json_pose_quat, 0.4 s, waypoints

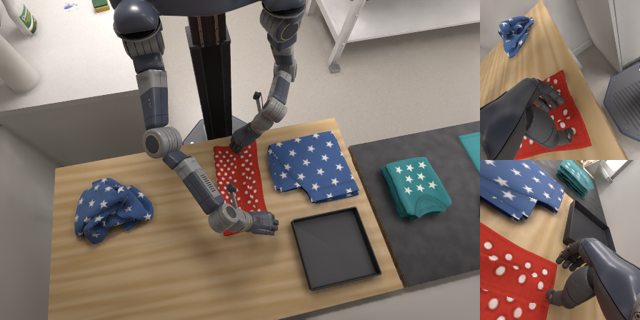R 607 42 836, 1 7 -100, 14 99 7, 48, tips 15 15 125, 21 78 126, 4 77 125, -12 79 122, -27 78 109. L 283 57 837, 0 7 -100, -8 99 7, 45, tips 15 -17 124, 21 -77 126, 4 -77 126, -13 -77 121, -27 -79 109. Base. Camera 781 -87 1852, -39 10 -92, 22 97 1
{"right": {"position": [0.607, 0.042, 0.836], "rotation": [0.003, 0.069, 0.997, 0.034], "gripper": 0.048, "thumb": [0.015, 0.015, 0.125], "index": [0.021, 0.078, 0.126], "middle": [0.004, 0.077, 0.125], "ring": [-0.012, 0.079, 0.122], "little": [-0.027, 0.078, 0.109]}, "left": {"position": [0.283, 0.057, 0.837], "rotation": [0.000, -0.042, 0.998, 0.037], "gripper": 0.045, "thumb": [0.015, -0.017, 0.124], "index": [0.021, -0.077, 0.126], "middle": [0.004, -0.077, 0.126], "ring": [-0.013, -0.077, 0.121], "little": [-0.027, -0.079, 0.109]}, "base": [0.000, 0.000, 0.000]}

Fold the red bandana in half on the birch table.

{"right": {"position": [0.606, -0.004, 0.855], "rotation": [0.003, 0.069, 0.997, 0.039], "gripper": 0.038, "thumb": [0.015, 0.021, 0.124], "index": [0.021, 0.073, 0.125], "middle": [0.004, 0.074, 0.125], "ring": [-0.012, 0.072, 0.122], "little": [-0.027, 0.075, 0.109]}, "left": {"position": [0.284, 0.008, 0.855], "rotation": [0.001, -0.045, 0.998, 0.039], "gripper": 0.029, "thumb": [0.016, -0.024, 0.123], "index": [0.021, -0.071, 0.125], "middle": [0.004, -0.074, 0.125], "ring": [-0.013, -0.075, 0.121], "little": [-0.027, -0.078, 0.109]}, "base": [0.000, 0.001, 0.000]}
